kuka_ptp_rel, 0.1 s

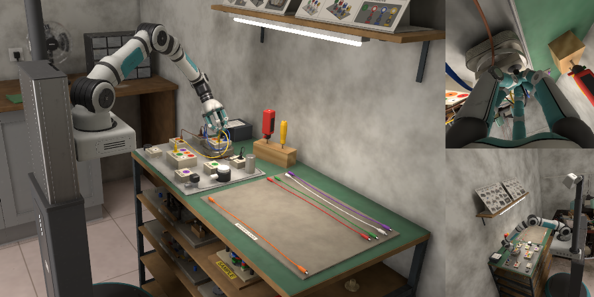R joints -27 57 73 -39 65 126, 671 155 115, 13 -58 -81, 20 -78 59, 3, tips 0 -7 139, 9 -4 146, 8 6 143, -8 7 144, -9 -5 145. Torso joints 750. Base. Camera -353 -1459 817, 50 78 -38, 85 -53 2

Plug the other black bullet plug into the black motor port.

PTP_REL {A1 0.07, A2 0.45, A3 -0.14, A4 -0.11, A5 -0.27, A6 0.16}
GRIP(31.2)
